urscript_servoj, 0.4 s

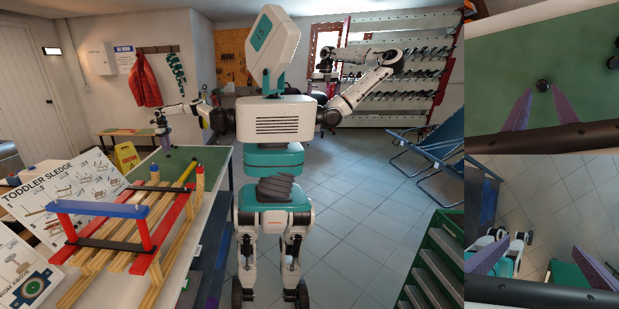R joints -2 131 33 111 -42 97 -143, 320 -301 366, 0 0 -100, 0 -100 0, 128. L joints 92 25 105 48 -102 -80 7, 434 666 66, 0 0 -100, 98 -19 0, 40. Torso joints 391. Base. Camera -890 129 602, 91 6 -40, 5 -100 -4
servoj([-0.0422, 2.2819, 0.5709, 1.9346, -0.7257, 1.6878, -2.4938]) # right
rq_move(0) # right
servoj([1.6133, 0.4425, 1.8249, 0.8298, -1.7856, -1.3997, 0.1288]) # left
rq_move(175) # left
set_torso([0.391])
set_base([0.000, 0.000, 0.0000])

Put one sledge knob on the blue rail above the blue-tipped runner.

servoj([1.5401, 0.4624, 1.8567, 0.7815, -1.7485, -1.3647, 0.1404]) # left
set_base([0.000, 0.000, -0.0002])
